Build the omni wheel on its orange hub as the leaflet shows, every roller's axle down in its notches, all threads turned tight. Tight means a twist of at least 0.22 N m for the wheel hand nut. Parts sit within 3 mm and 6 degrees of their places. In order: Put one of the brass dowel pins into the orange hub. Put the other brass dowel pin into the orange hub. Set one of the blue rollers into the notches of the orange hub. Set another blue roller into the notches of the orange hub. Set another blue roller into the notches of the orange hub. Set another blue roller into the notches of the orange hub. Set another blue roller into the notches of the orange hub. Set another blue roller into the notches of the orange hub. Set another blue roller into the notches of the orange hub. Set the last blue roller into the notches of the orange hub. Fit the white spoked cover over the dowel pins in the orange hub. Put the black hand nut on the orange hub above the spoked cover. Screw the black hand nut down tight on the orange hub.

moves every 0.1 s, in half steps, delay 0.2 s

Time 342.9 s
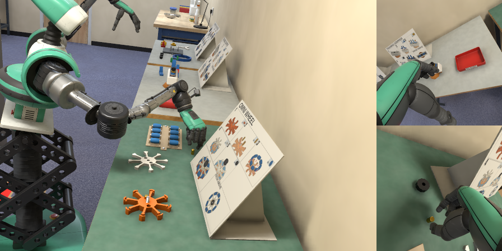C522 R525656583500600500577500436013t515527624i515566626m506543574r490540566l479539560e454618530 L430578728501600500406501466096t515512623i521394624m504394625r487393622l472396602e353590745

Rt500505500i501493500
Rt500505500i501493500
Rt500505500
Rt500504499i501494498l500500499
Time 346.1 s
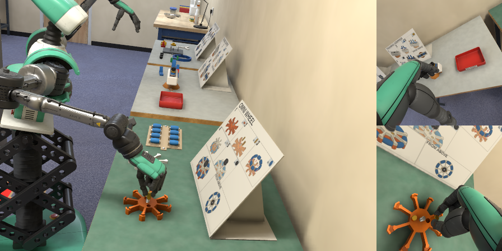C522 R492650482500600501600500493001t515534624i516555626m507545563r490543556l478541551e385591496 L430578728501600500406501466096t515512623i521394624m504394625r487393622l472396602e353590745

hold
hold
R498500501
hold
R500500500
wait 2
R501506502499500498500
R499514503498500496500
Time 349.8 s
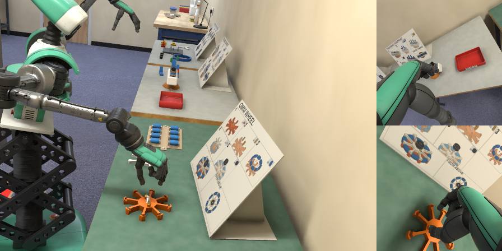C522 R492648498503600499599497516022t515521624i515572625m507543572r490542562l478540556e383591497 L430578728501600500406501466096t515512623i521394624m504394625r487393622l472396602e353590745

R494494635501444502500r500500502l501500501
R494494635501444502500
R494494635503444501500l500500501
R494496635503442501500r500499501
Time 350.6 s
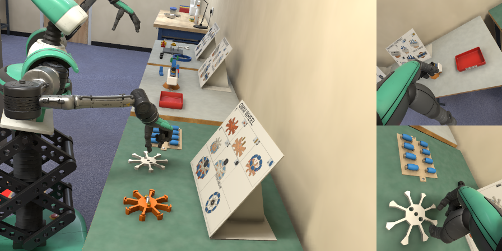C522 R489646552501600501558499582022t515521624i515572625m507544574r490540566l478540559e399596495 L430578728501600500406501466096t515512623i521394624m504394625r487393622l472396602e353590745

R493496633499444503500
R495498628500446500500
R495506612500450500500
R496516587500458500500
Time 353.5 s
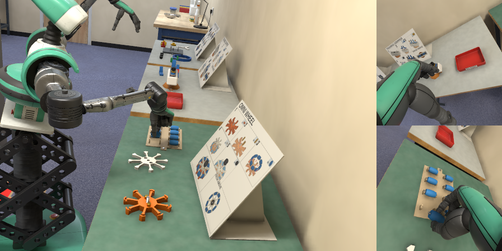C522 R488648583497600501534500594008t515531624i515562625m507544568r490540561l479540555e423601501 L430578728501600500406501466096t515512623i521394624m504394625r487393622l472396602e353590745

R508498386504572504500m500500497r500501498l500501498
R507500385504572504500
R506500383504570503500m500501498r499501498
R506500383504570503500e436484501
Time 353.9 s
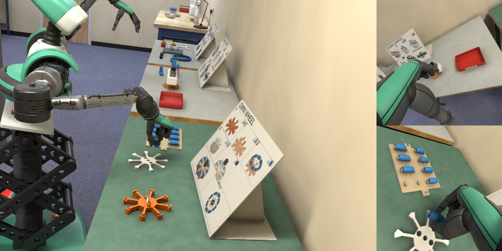C522 R489648561495600506575499566008t515531624i515562625m507544565r490541558l479540553e403597496 L430578728501600500406501466096t515512623i521394624m504394625r487393622l472396602e353590745

R507500385504572503500r499501499l500501499e445488503
R505500386504572503500
R505500386503572501500
R506500383504572500500
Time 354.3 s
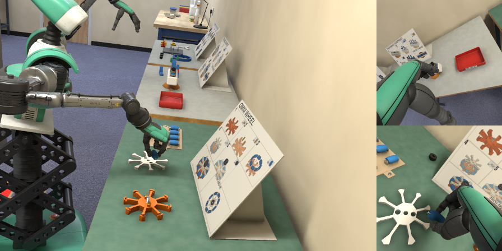C522 R490648537498599511598500522008t515531624i515562625m507545563r490542556l478541552e389594496 L430578728501600500406501466096t515512623i521394624m504394625r487393622l472396602e353590745

R507500385504572500500
R507500385504572498500e490494503
R507498385504572498500e500500500
R505500386504572498500e508502498
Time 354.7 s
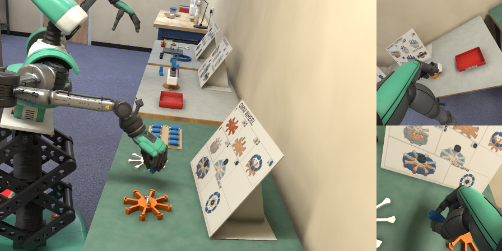C522 R492648514504599515596501473008t515531624i515562625m507545563r490542556l478542551e383590497 L430578728501600500406501466096t515512623i521394624m504394625r487393622l472396602e353590745

R506500387503572496500
R505506390503572496500
R506508396503570496500
R505520420501566497500
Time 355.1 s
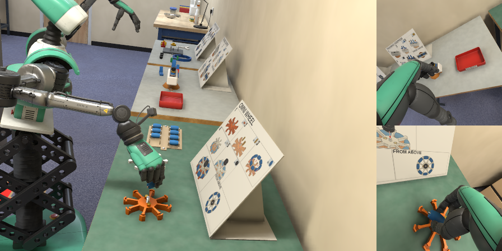C522 R493648491513598514571500430008t515531624i515562625m507545563r490542556l478542551e384590497 L430578728501600500406501466096t515512623i521394624m504394625r487393622l472396602e353590745

R503530443501556497500
R502534472499534498500
R502528490
R501516502
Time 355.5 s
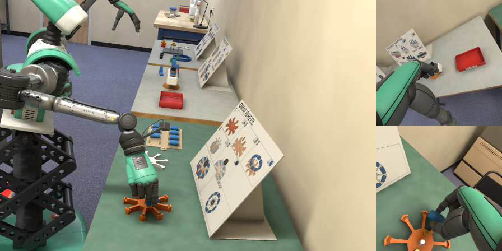C522 R494651474521597508534501406008t515531624i515562625m507545563r490542556l478542551e390590496 L430578728501600500406501466096t515512623i521394624m504394625r487393622l472396602e353590745

hold
hold
hold
R500504500
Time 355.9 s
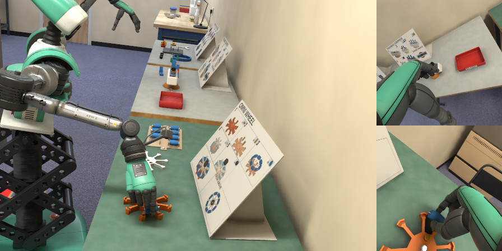C522 R494655472522597506528500404008t515531624i515562625m507545563r490542556l478542551e392591496 L430578728501600500406501466096t515512623i521394624m504394625r487393622l472396602e353590745

R503508501
R502510499
R500508500
R497508499500502504500
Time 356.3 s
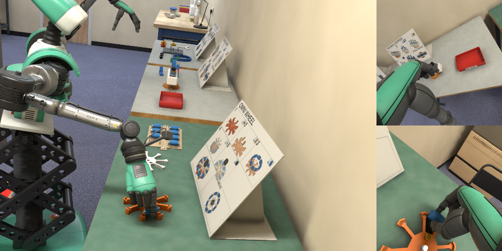C522 R495656472521597506529500404008t515531624i515562625m507545563r490542556l478542551e393591496 L430578728501600500406501466096t515512623i521394624m504394625r487393622l472396602e353590745

R498508501497502508500
R501510502496500518500
R506512504493498526500
R508512503491500527500
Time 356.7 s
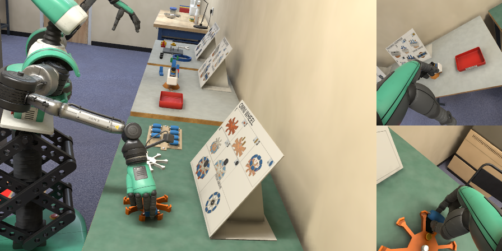C522 R494658472518598505528500404008t515531624i515562625m507545563r490542556l478542551e394591496 L430578728501600500406501466096t515512623i521394624m504394625r487393622l472396602e353590745

R508510503493500521500
R503506501496500513500
R500502500
hold
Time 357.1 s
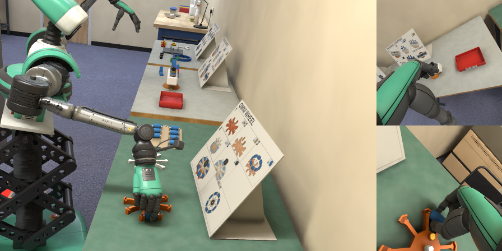C522 R495661473501600501528500404008t515531624i515562625m507545563r490542556l478542551e402593496 L430578728501600500406501466096t515512623i521394624m504394625r487393622l472396602e353590745

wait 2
Rt501507498i501493498
R500502500t501500500i500499500
Rt500499500i500501500
R500498500t500499500i500502500
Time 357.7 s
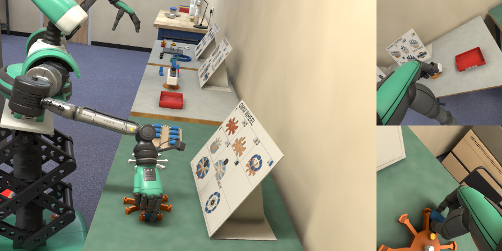C522 R495661473500600500528500404009t516530624i515562625m507545563r490542556l478542551e403593496 L430578728501600500406501466096t515512623i521394624m504394625r487393622l472396602e353590745

R500482500t500498500i500502500
R502460504t500497500i500502500
R516442528500502500500t500497500i500503500m500500501
R533436557500504500500i500503500m500499505r500498503l500500503
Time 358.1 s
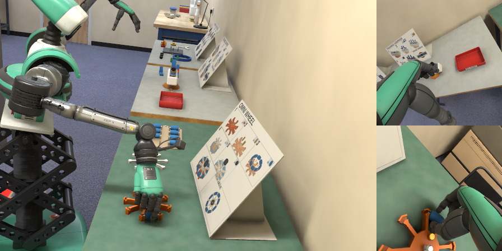C522 R495659473500600500528500404012t516528624i515565625m507545563r490542556l478542551e403593496 L430578728501600500406501466096t515512623i521394624m504394625r487393622l472396602e353590745

R552456590500506500500t500498500m499498507r500498506l501498505
R562480610501508502500m499499507l500499503
R563496623501508502500i500501500m500498504l501498505
R559500627498508501500m500500502r500500502l501498503
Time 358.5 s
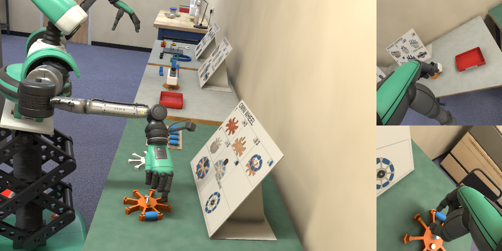C522 R502648485501600500525500403016t515525624i515568626m506543569r490540560l478540555e408594497 L430578728501600500406501466096t515512623i521394624m504394625r487393622l472396602e353590745

R549500630498508501500m500500502r500500502l501499503
R542500633500508500500r500500502
R534500635500508500500m500501502r500500502e581530551
R526500637500508500500r500500502l500500501
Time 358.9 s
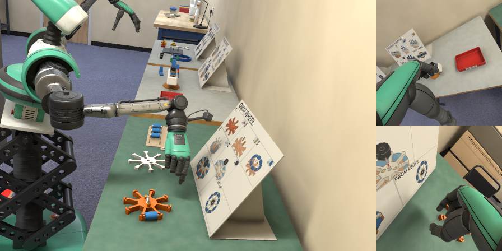C522 R513648511500600500519500402016t515525624i515569626m506543572r490540563l479539559e426603503 L430578728501600500406501466096t515512623i521394624m504394625r487393622l472396602e353590745

R516498631500508500500
R507502626503506501500e561492555
R497502629503506501500e557458556
R490498632500508500500e555440562
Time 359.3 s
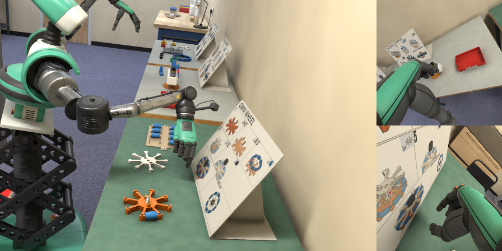C522 R518648538500600500514500401017t515525624i515569626m506543574r490540566l478539560e442608514 L430578728501600500406501466096t515512623i521394624m504394625r487393622l472396602e353590745

R480498635500508500500e553442570
R473498634501508502500e550450578
R466498633501508502500e542452580
R459502632501508502500e538460586
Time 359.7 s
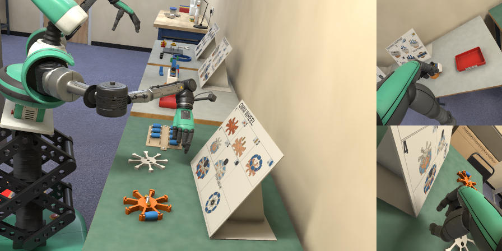C522 R516648565501600499509499400017t515525624i515569626m506544574r490540566l478539560e454599526 L430578728501600500406501466096t515512623i521394624m504394625r487393622l472396602e353590745

R460512616501506502500e529466580
R467526595503506501500e522476572
R479536557503504501500e512484547
R490540525e506490526
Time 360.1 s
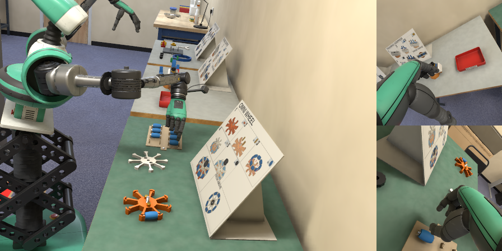C522 R508650589501600499504499400017t515525624i515569626m506544574r490540566l478539560e461591543 L430578728501600500406501466096t515512623i521394624m504394625r487393622l472396602e353590745

R498524505e501490511
Re500494504
hold
R497502499
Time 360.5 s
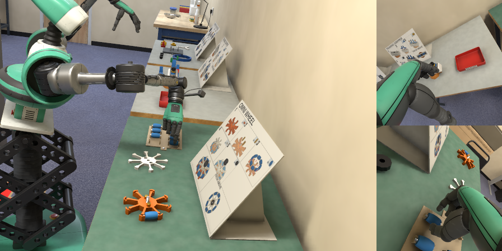C522 R506656595500600500502500400017t515525624i515569626m506544574r490540566l478539560e463588550 L430578728501600500406501466096t515512623i521394624m504394625r487393622l472396602e353590745

hold
R500504500500502500500t500503500i500496500
R499518503500506500500t500504500i500495500
R497528504501508502500t500504500i500494500
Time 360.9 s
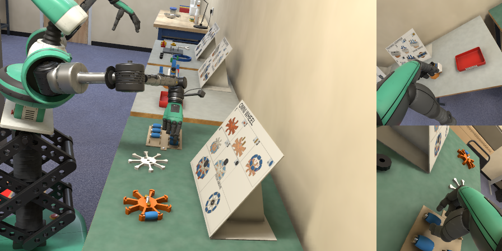C522 R506656595500600500502500400017t515525624i515569626m506544574r490540566l478539560e463587550 L430578728501600500406501466096t515512623i521394624m504394625r487393622l472396602e353590745

R497520504501506502500t499504500i500494500
Rt499504500i500494500
Rt500499500i500498499
R500500500t501505499i501493498m500500499r500500499l501500499
